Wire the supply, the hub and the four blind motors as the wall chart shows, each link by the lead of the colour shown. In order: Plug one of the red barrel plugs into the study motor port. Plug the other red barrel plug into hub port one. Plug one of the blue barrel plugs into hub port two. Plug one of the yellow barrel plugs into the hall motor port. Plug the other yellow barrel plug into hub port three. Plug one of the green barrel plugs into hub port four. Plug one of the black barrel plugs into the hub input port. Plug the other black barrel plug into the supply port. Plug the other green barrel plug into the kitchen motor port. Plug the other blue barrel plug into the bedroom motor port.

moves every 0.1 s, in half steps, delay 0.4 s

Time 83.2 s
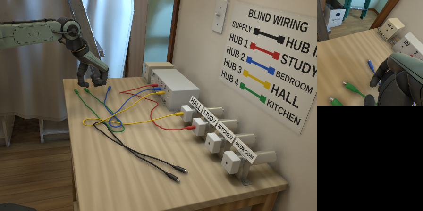C526 R441609505491599493579511561009t522536628i523577630m508553589r486548579e363543428

R516510511
R521502514
R515502513
R506508505
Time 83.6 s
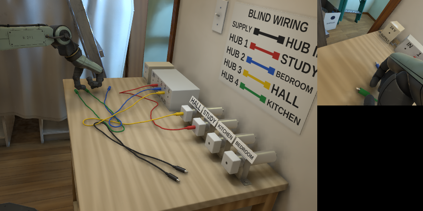C526 R437615511498600498581503558009t522536628i523577630m508553589r486548579e362543425

R499512498
R496510495
R495506496
Ri500500501
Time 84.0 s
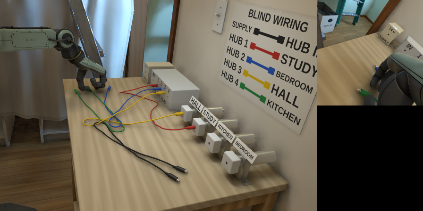C526 R440616514500600500582500558009t522536628i523577630m508553589r486548579e364543427

hold
hold
Rt501502500i500498501
Rt500504500i500496501
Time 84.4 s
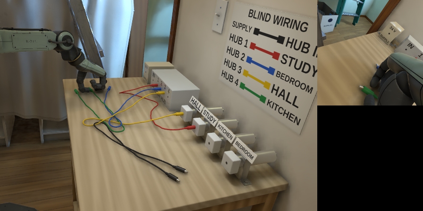C526 R440618514500600501582500558009t522536628i524577630m508553589r486548579e364543427

hold
Ri500496501
Ri500496501
Rt500502501i500496501
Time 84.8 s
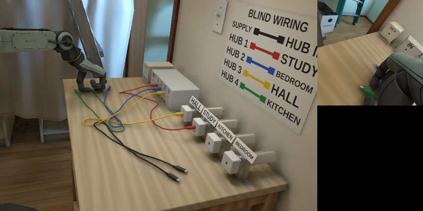C526 R440618514500600501582499557008t522537628i524576630m508553589r486548579e364543427

Rt500503501i500496501
R498506497t501500500i500499501
Rt501505497i501495497m500500499r500500499
Rt502513493i502488493m500500496r500500497
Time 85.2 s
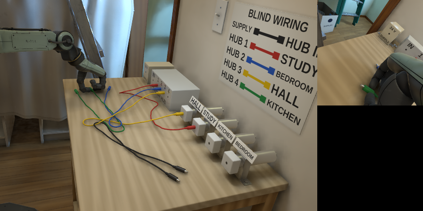C526 R440618514500600501582499558002t522540628i524571630m508553589r486548579e364543427

Rt503520489i504482489r500500496
Rm500500496r500500496
R498502497t503519490i504482489m500500496r500500497
R499498498497500502500i504481489m500500496r500500497
